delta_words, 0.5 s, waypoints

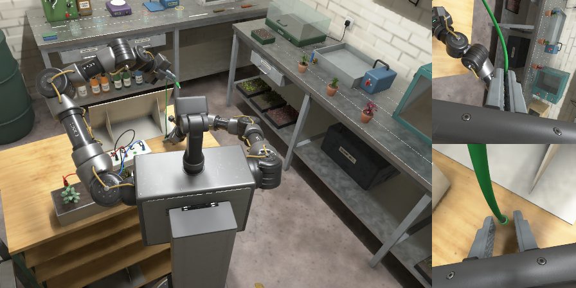R -175 1231 1291, -62 72 32, 35 -12 93, 28. L -128 772 1179, 55 67 51, 63 -73 28, 4. Base. Camera 1257, 5 69 72, 100 -7 0

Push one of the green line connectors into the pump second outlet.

R right 0 close 28 L right 0 close 4 B500500500
